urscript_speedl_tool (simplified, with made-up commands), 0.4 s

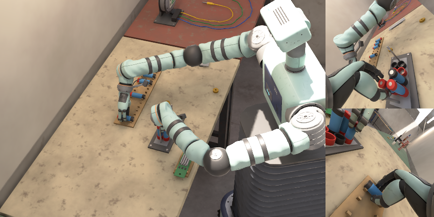R -219 1397 1322, -1 100 0, -31 0 -95, 16, tips 13 24 104, 17 53 106, 3 54 105. L -74 1343 1215, 3 100 3, 38 1 -93, 31, tips 14 -17 105, 18 -61 106, 3 -60 105. Base. Camera 1422, -3 71 70, 100 5 0

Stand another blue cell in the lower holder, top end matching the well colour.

right: speedl(in_tool([0.001, 0.000, -0.010, 0.00, 0.00, 0.01]), a=5)
right: rq_move(251)
right: set_thumb([0.002, 0.005, -0.001])
right: set_index([0.000, -0.004, -0.001])
right: set_middle([0.000, -0.002, -0.001])
left: speedl(in_tool([-0.001, 0.000, -0.011, 0.00, 0.00, 0.00]), a=5)
left: rq_move(148)
left: set_thumb([0.000, 0.000, 0.000])
left: set_index([0.000, 0.000, 0.000])
left: set_middle([0.000, 0.000, 0.000])
set_base([0.000, 0.000, 0.000])
